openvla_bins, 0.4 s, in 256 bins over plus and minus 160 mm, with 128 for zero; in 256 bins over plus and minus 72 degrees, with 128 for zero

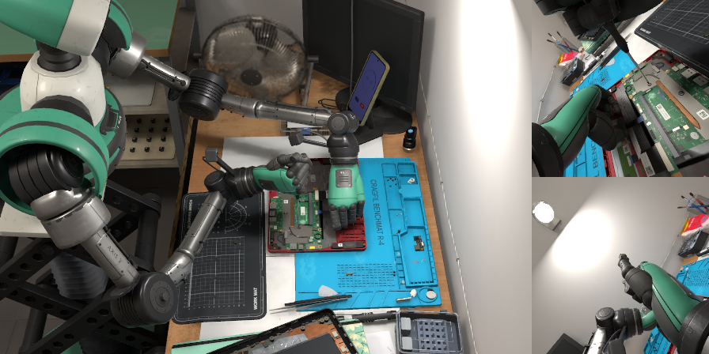R 97 -61 1571, 76 -64 10, 48 45 -75, 0, tips 54 100 77, 23 47 57, 5 45 53, -13 42 46, -29 40 44. L 156 99 1698, 5 72 69, 3 -69 72, 1, tips 18 -35 106, 18 -59 108, 6 -43 74, -10 -40 66, -22 -39 60. Base. Camera 1246, -6 -73 -68

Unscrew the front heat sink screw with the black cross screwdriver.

124 125 131 128 117 118 0 128 128 128 128 128 128 128 128 128 128 128 128 128 128 128 128 129 129 128 128 128 8 128 128 128 128 128 128 128 128 128 128 128 128 128 128 128 128 128 128
